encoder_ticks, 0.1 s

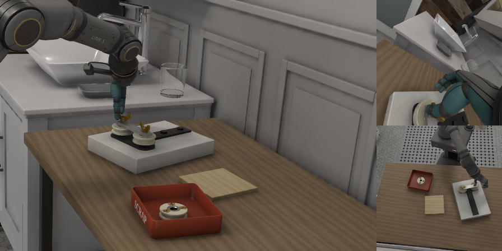R joints -13 38 32 77 9 43 -51, 458 376 946, 0 -1 -100, 17 99 -1, 38, tips 12 14 104, 20 64 105, 5 65 105. Torso joints 499. Base. Camera 318 -1103 1390, 20 93 -30, 98 -19 8
1903,2481,2416,2925,2151,2536,1467,38,12,14,104,20,64,105,5,65,105,499,0,0,2048

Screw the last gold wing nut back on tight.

1849,2527,2390,2844,2126,2552,1509,38,13,13,104,20,64,105,5,65,105,499,0,0,2048
